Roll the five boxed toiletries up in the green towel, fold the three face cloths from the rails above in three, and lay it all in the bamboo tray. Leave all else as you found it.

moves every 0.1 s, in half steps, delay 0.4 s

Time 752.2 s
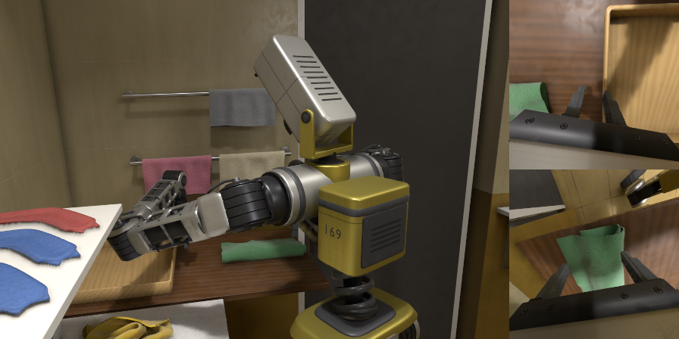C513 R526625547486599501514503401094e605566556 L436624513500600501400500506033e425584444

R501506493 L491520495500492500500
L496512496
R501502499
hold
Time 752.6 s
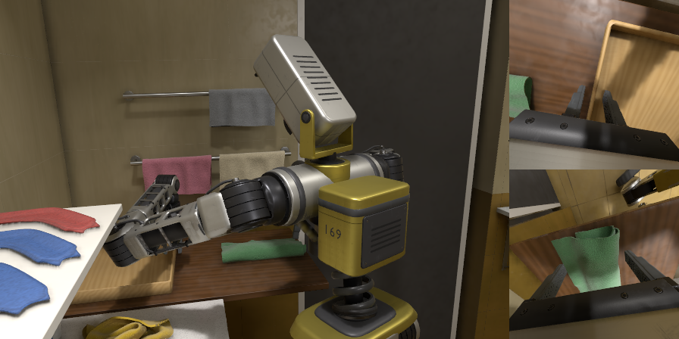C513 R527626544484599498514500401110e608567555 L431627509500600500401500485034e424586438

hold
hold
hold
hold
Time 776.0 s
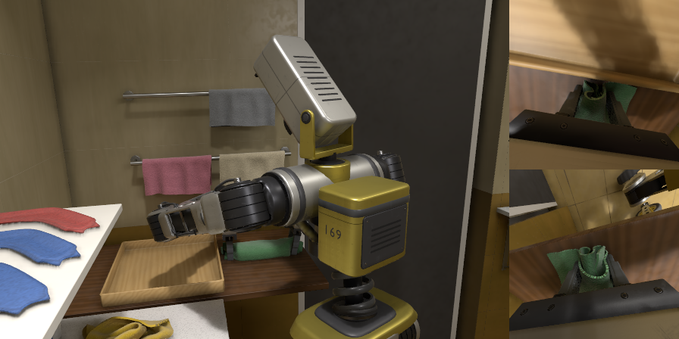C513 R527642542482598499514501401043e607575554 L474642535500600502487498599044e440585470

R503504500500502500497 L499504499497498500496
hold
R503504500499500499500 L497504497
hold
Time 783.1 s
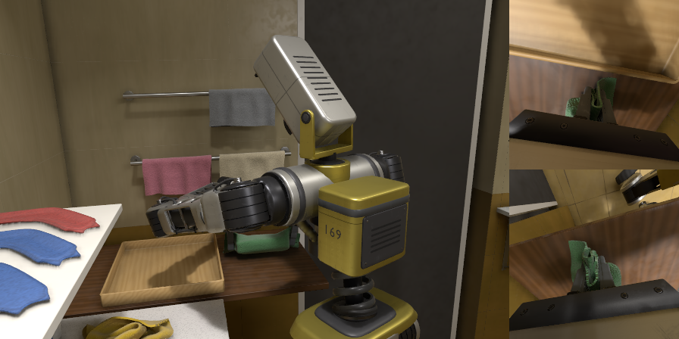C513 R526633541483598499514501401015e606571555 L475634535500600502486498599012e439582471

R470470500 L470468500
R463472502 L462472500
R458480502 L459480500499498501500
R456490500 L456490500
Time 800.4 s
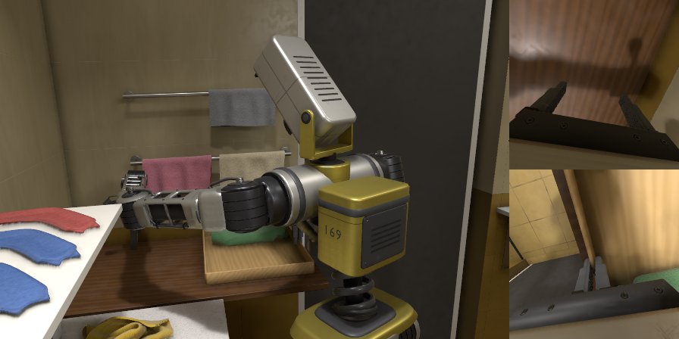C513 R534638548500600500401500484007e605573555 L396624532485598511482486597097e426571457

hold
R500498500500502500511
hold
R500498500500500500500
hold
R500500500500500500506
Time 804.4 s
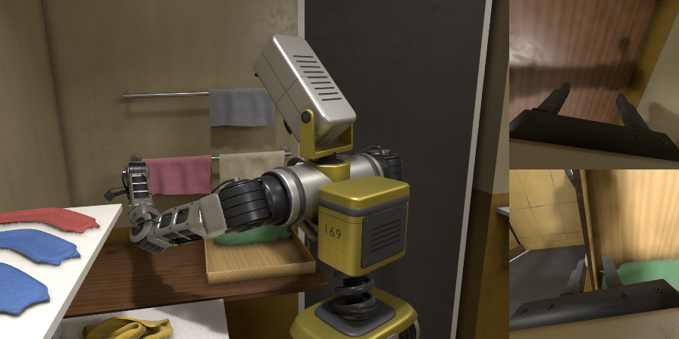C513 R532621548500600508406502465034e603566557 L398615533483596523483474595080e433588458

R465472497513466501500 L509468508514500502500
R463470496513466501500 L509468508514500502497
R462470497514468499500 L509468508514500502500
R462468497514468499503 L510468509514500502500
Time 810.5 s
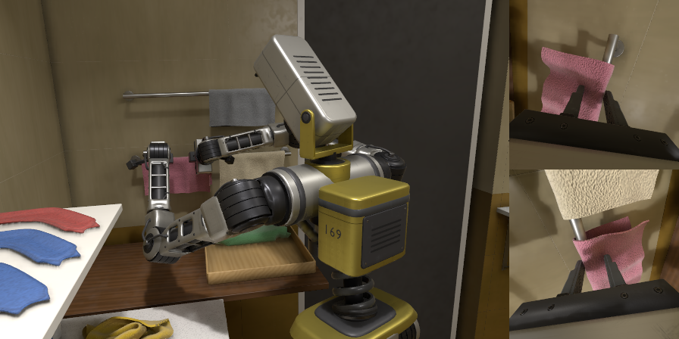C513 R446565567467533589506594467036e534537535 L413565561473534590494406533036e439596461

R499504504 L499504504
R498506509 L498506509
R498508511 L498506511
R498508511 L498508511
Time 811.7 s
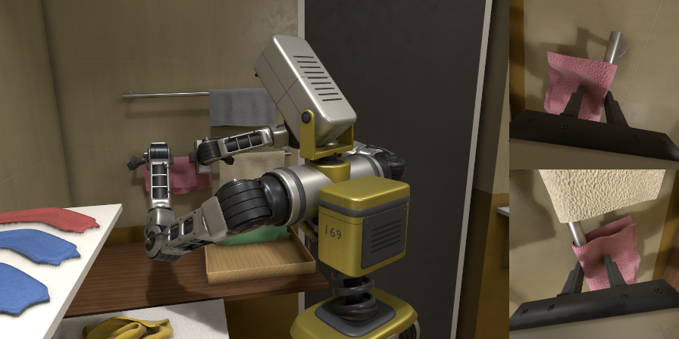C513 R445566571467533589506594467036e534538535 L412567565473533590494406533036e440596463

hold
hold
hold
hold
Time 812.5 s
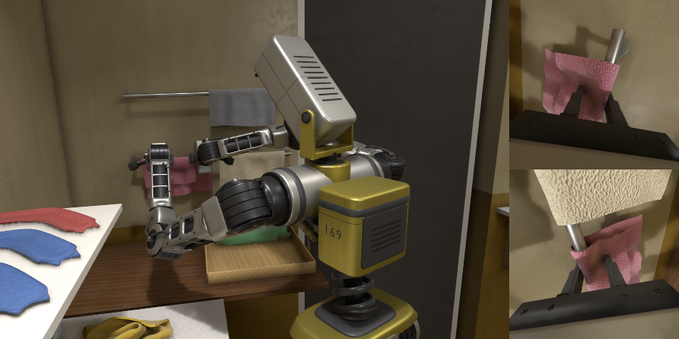C513 R445567573467533589506594467036e534539535 L412567567473533590494406533036e440595464

hold
hold
hold
hold
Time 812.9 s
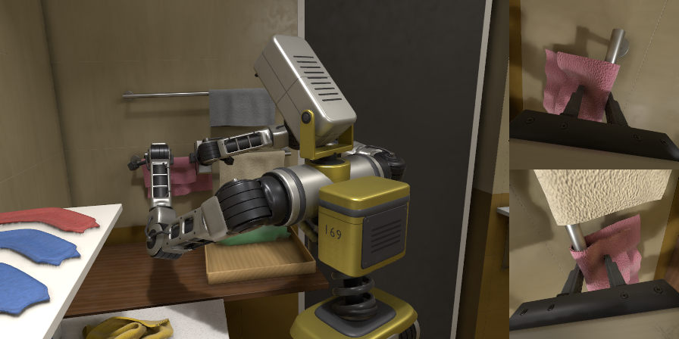C513 R445567573467533589506594467036e534539535 L412567567473534590494406533036e440595464

hold
hold
hold
R499506504 L499504504
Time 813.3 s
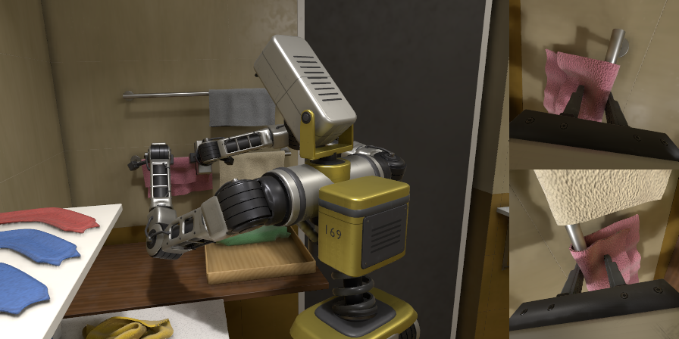C513 R445567573467533589506594467036e534539535 L412567567473534590494406533036e440595464

R498508509
R496508510 L499506507
R496508510 L499506507
R498508509 L499506507
R498508509 L499506507
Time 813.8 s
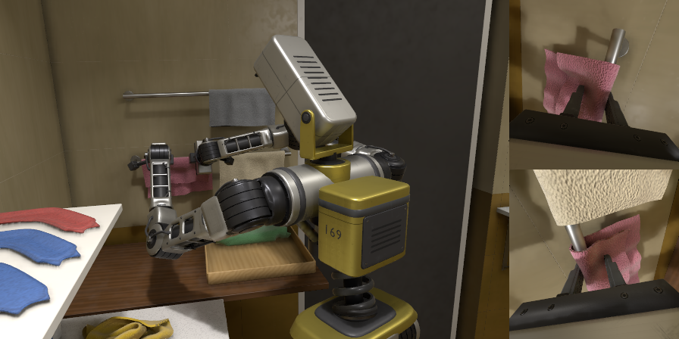C513 R445567573467533589506594467036e534539535 L412567567473534590494406533036e440595464

R496508510 L498506509
R496508510 L498506509
hold
hold
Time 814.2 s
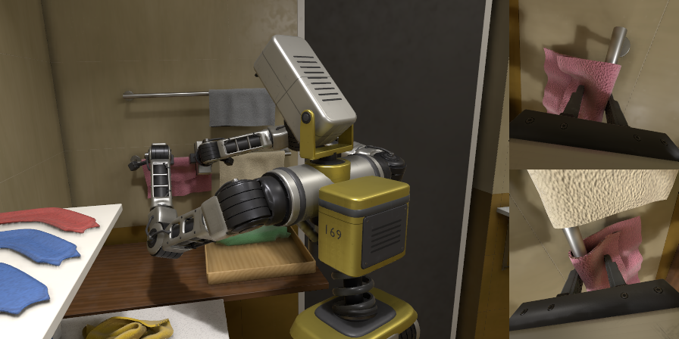C513 R445568575467533589506594467036e534540536 L412568568473533590494406533037e441595464

hold
hold
R499502501 L497500503
R497498503 L499496504
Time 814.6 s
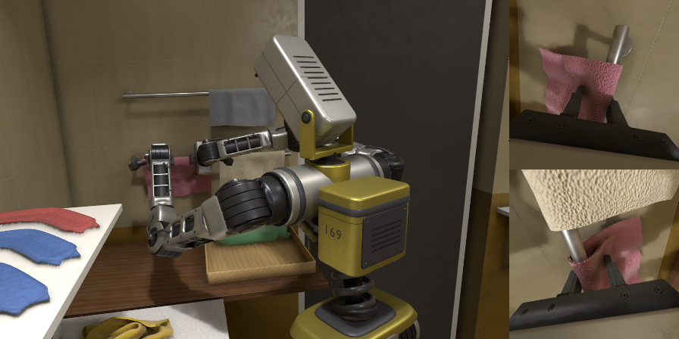C513 R444568577467533588506594467036e533540536 L411568569473534590494406533036e441594465

R497496500497500500500 L499492501499502501500
R498492496 L500488497
R502488489 L501488490
R503488481 L504488484
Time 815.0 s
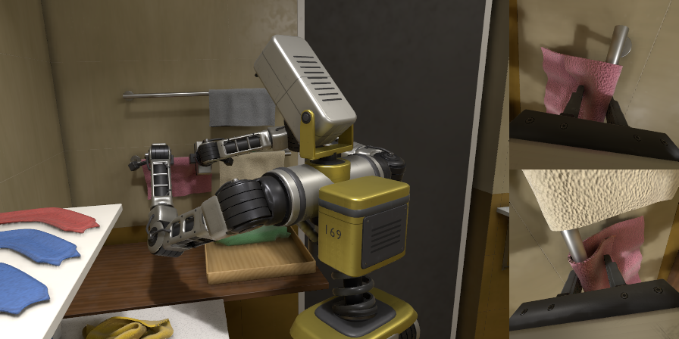C513 R444568577467533588506594467036e533540536 L411568569473534590494406534036e441594465

R505488477 L503490479
R505490477 L503492479
R503492479 L502496483
R503494481 L502496486e503508497
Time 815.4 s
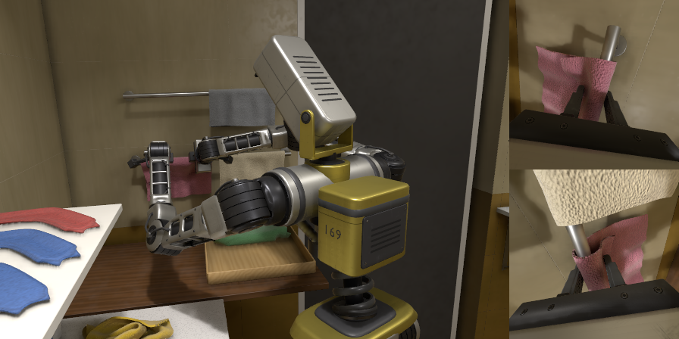C513 R444566575467534588506594466036e534539535 L412566568474534590495406534036e440593465

R502496483 L502496489e504506498
R501498487 L501498493e500504497
L500500497
hold
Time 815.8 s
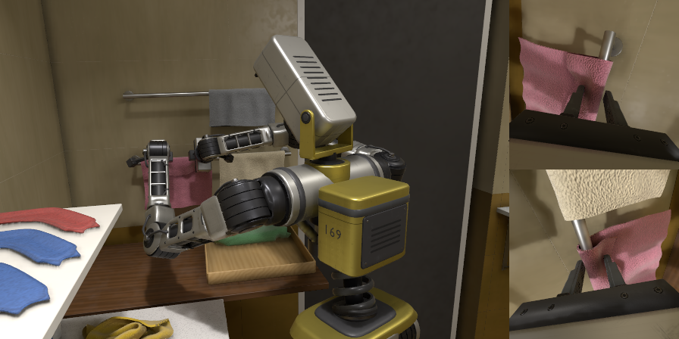C513 R445564570467534588506594466036e534537535 L412564564474534590495406534036e439595463

hold
hold
R500500500
hold
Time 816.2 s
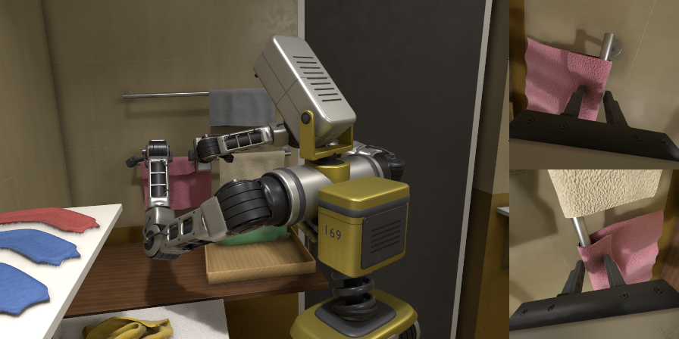C513 R445564568467534588506594466036e534537535 L412564563474534590495406534036e439595462

hold
hold
hold
hold
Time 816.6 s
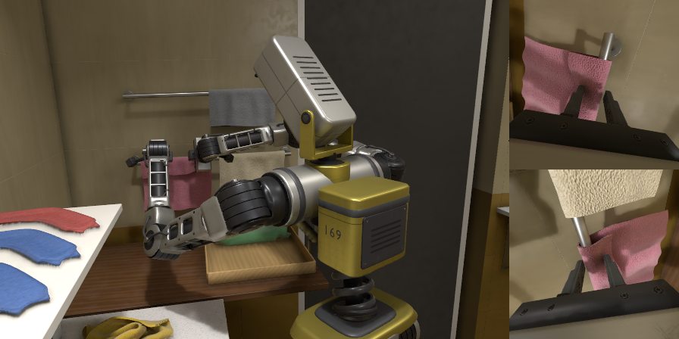C513 R445564568467534588506594466036e534537535 L412564563474534590495406534036e439595462

hold
hold
hold
hold
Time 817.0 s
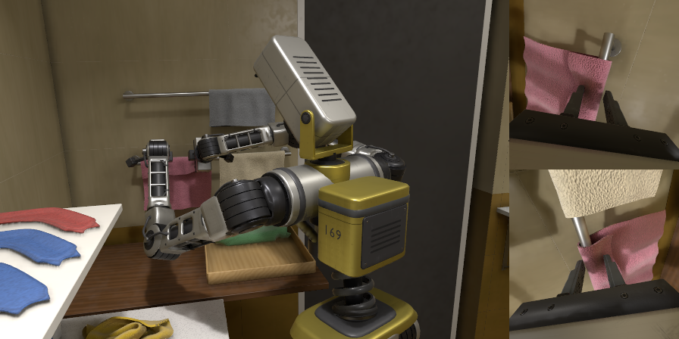C513 R445564568467534588506594466036e534537535 L412564563474534590495406534036e439595463

hold
hold
hold
hold
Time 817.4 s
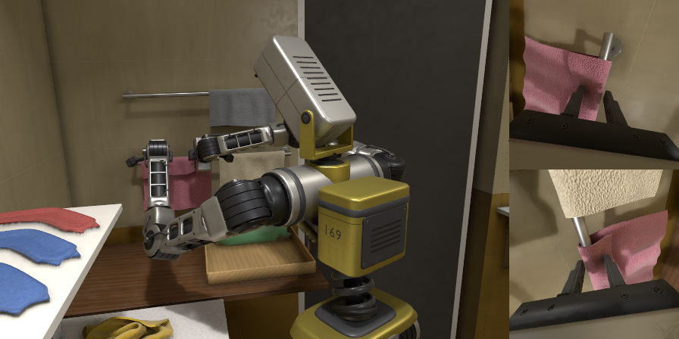C513 R445564568467534588506594466036e534537535 L412564563474534590495406534036e439595463

hold
hold
hold
hold
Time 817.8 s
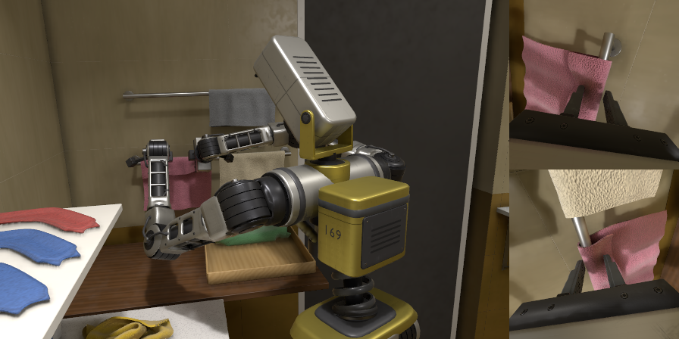C513 R445564568467534588506594466036e534537535 L412564563474534590495406534036e439595463

hold
hold
hold
hold
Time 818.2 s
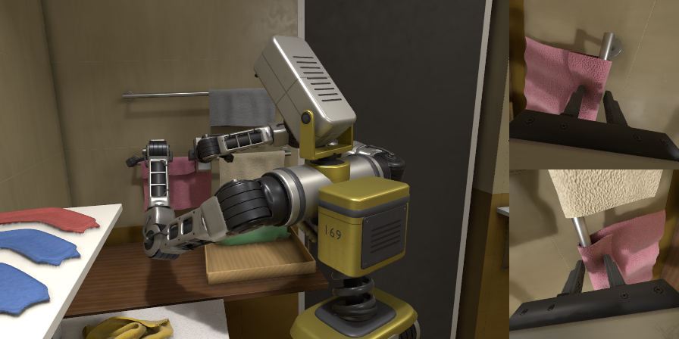C513 R445564568467534588506594466036e534537535 L412564563474534590495406534036e439595463

hold
hold
hold
hold
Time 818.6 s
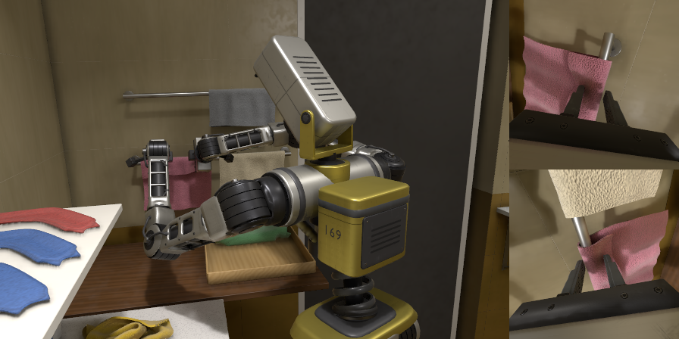C513 R445564568467534588506594466036e534537535 L412564563474534590495406534036e439595462

hold
hold
hold
hold
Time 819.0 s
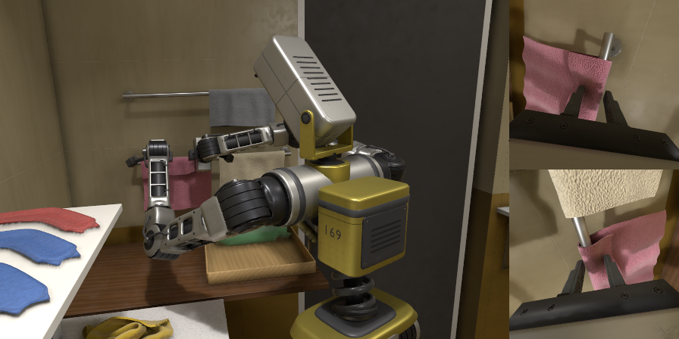C513 R445564568467534588506594466036e534537535 L412564563474534590495406534036e439595462

R500500500500500500497 L500500500500500500497
hold
R500500500500500500497 L500500500500500500497
hold
R500500500500500500497 L500500500500500500497
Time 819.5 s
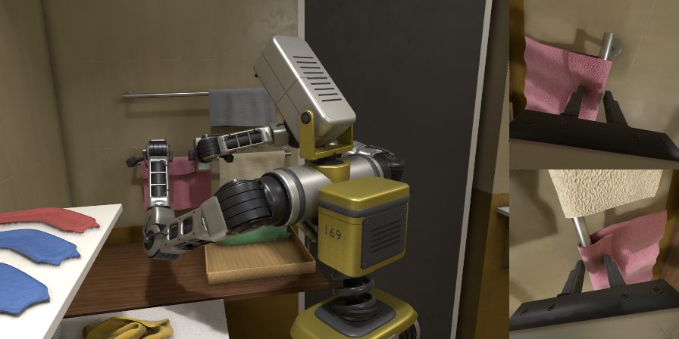C513 R445564568467534588506594466033e534537535 L412564563474534590495406534033e439595462

hold
R500500500500500500497 L500500500500500500497
hold
R500502500500500500497 L500500500500500500497
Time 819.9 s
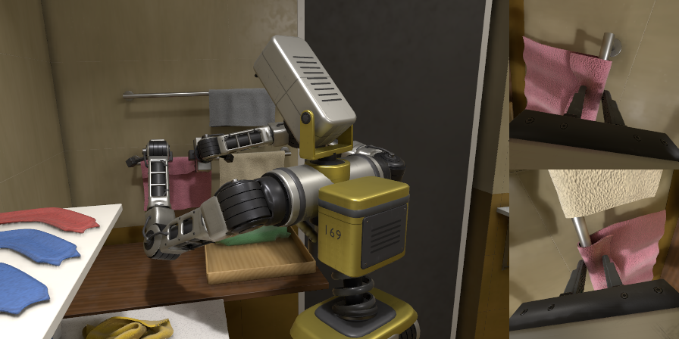C513 R445564568467534588506594466027e534537535 L412564563474534590495406534027e439595463

hold
R501504499499500499497 L500502500500500500497
hold
R500504497499500499497 L500502500499500499497
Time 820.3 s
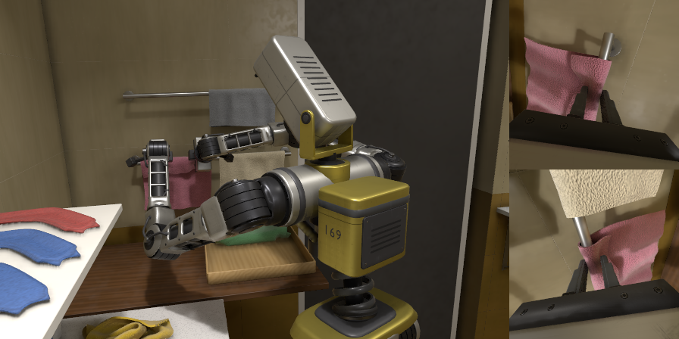C513 R445563569467534588505594466022e534537535 L412564563474534590495406534021e439595463

hold
hold
L500502500500500500500
hold
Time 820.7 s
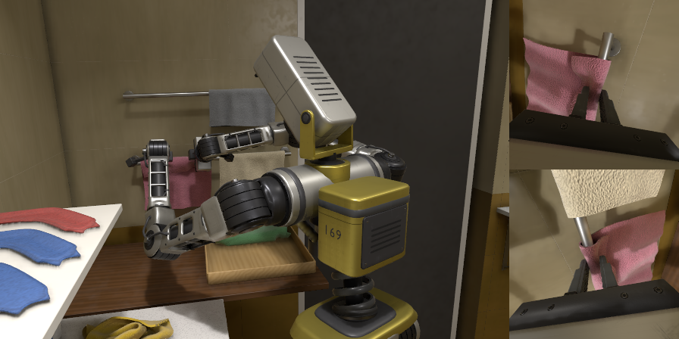C513 R446563569467534588506594466020e534537535 L412564563474534590495406534020e439595462

hold
R499504499499500499490 L500500500
R500502500499500499507 L500498500500500500507
R500500500 L500496500
R499496501 L499494501
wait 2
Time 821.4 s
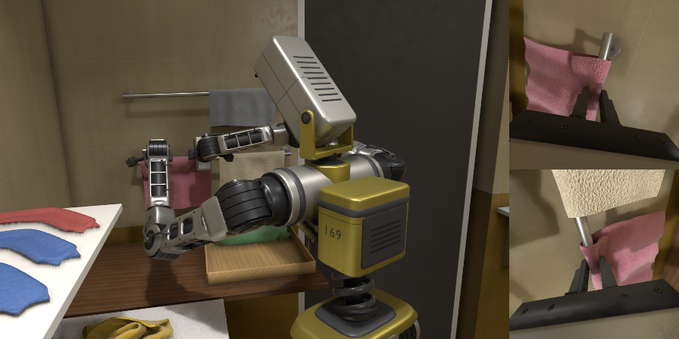C513 R446563569467534588506594466019e534537534 L412564563474534590494406534020e439595463

R500500503 L499500504
R499502507 L499502507
R499504510 L499502510
R498504511 L499502510
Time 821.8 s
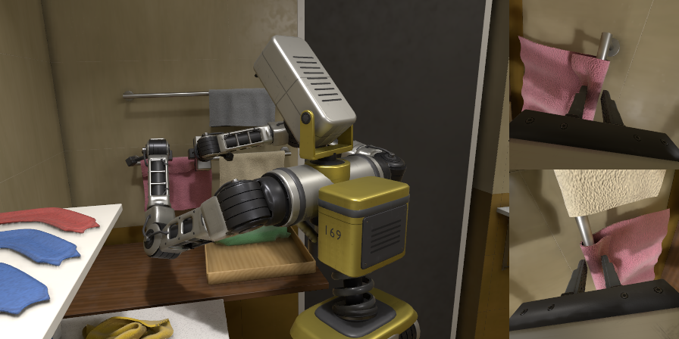C513 R445563569467534588506594466027e534537534 L412563563474534590494406534027e439594463

R499504510 L499502510
R499504510 L499504510
hold
R500502503500500500497 L499502501500500500497
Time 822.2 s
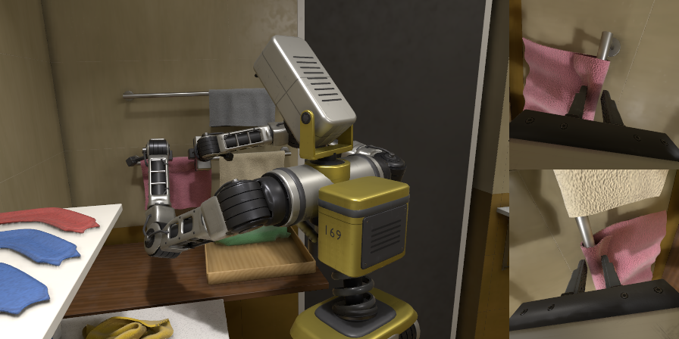C513 R445563570467534588506594466027e534537535 L412564564474534590494406534027e439594464

R501506499 L499504499
R500508497500500500497 L500506497500500500497
R500508497e497496497 L501506499
R500508497500500500505 L501506499500500500505
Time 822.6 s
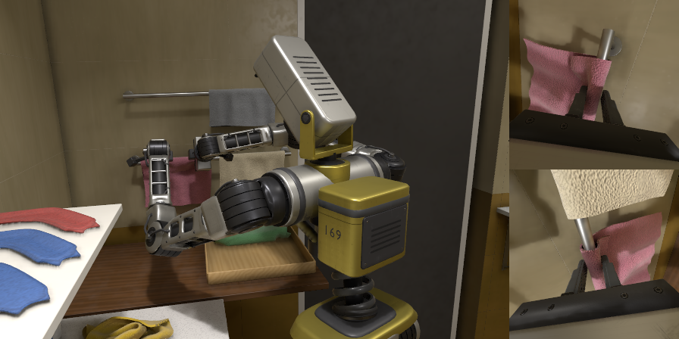C513 R445564572467534588506594466027e534538535 L412564566474534590494406534027e440594464

R500510497 L501508499
R500508497 L499508499
R500506497500500500497
L499506499
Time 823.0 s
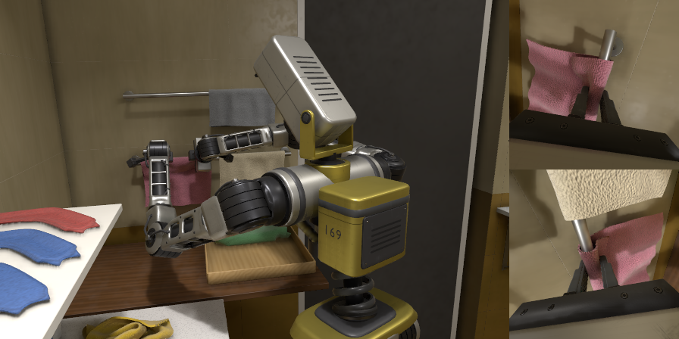C513 R445565572467534588506594466023e534538535 L412565566474534590495406534022e440594464

R501506493499500499490 L500504494
R501506490 L500502492
R501510484497500497506 L501502490
R501508482 L501502490
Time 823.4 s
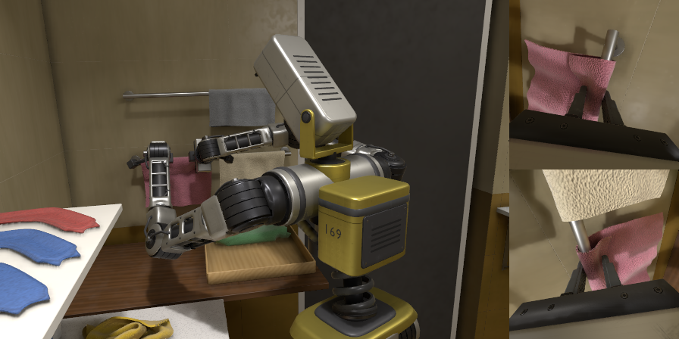C513 R445565571467533588505594467027e534538535 L412566565474533591495406533028e440595463

R499504480 L501500490
R499502486 L501500490
R500504489497498500500
R498504493497498500497 L498502496499500499497
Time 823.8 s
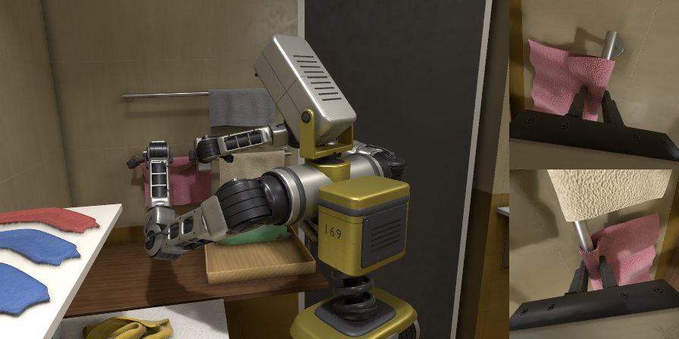C513 R446565571468533589506594467027e533537535 L412565564474533591495406533028e440595462

R498502496 L499500499
R497498497 L497500500497500500497
R497500497499500499497 L497498500
L499500499500500500497
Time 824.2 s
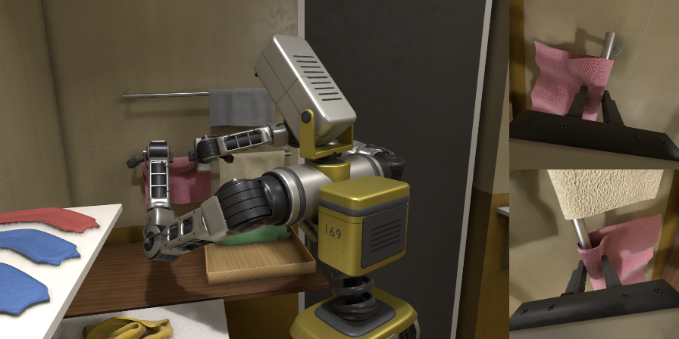C513 R446564569468533589506594467028e534537534 L413565563474533591495406533028e439596462

R500502497500500500497 L499502499500500500500
L499502499499500499497
R500504497499500499497
hold
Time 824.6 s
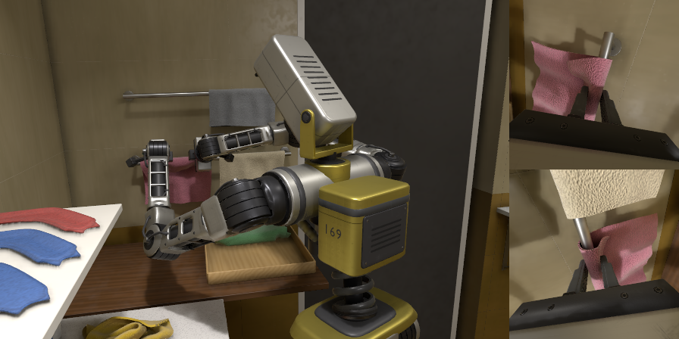C513 R446564569468534588506594466024e533537534 L412564563474534590495406534021e439595462

hold
hold
hold
hold
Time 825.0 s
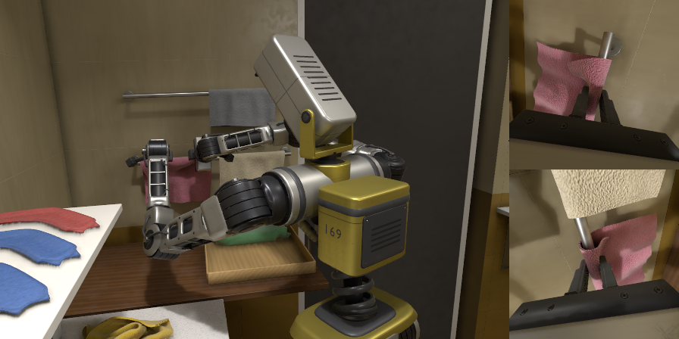C513 R446563569468533589506594467021e534536534 L412564563475534591494406534020e439595462

hold
hold
hold
hold
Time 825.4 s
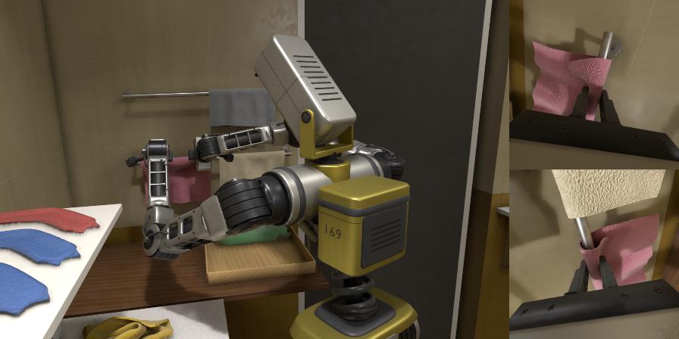C513 R446563569468533589506594467021e534536534 L412564563475534591494406534020e439595462

hold
hold
hold
hold
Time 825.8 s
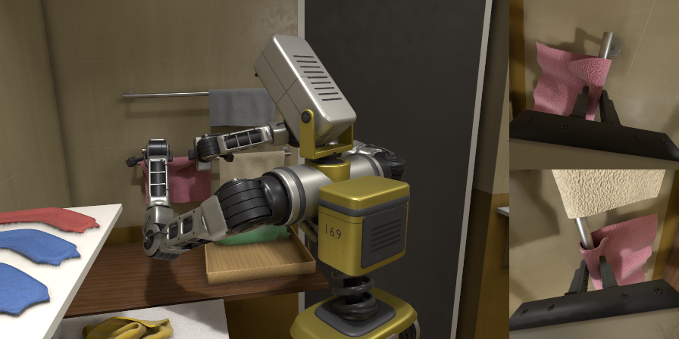C513 R446563569468533589506594467021e534536534 L412564563475534591494406534020e439595462

hold
hold
hold
hold
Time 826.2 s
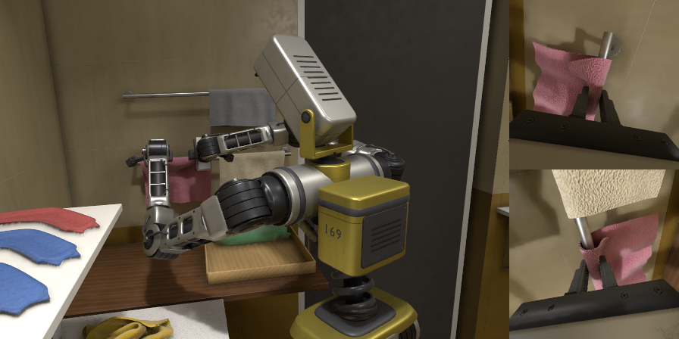C513 R446563569468533589506594467021e534536534 L412564563475534591494406534020e439595462

hold
hold
hold
hold
